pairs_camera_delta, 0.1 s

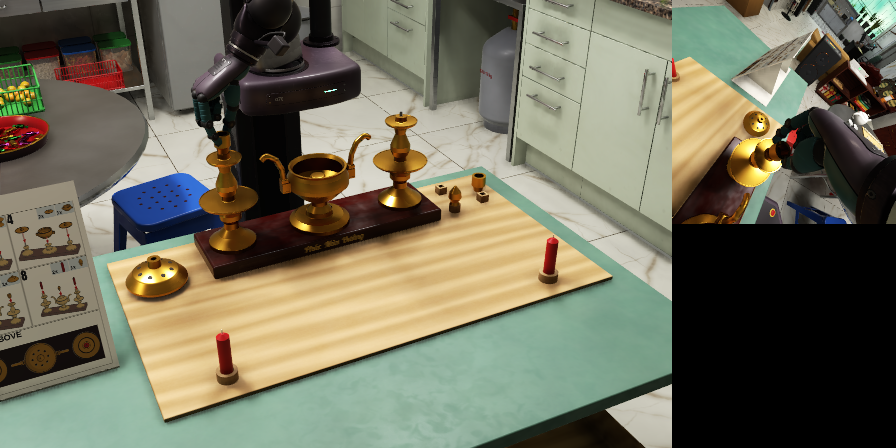R -202 -157 1376, 3 86 50, -90 25 -37, 3, tips -1 33 124, 28 58 126, 7 45 70, -10 42 62, -22 41 56. Base. Camera 809, -3 -86 -50

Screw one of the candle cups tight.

position x=-1 y=+0 z=+0 grip=-3 thumb thumb_x=+14 thumb_y=+9 thumb_z=-1 index index_x=-5 index_y=-10 index_z=-4 middle middle_x=+0 middle_y=+0 middle_z=+0 ring ring_x=+0 ring_y=+0 ring_z=+0 little little_x=+0 little_y=+0 little_z=+0 | base forward=+0 left=+0 turn_left=+0.0
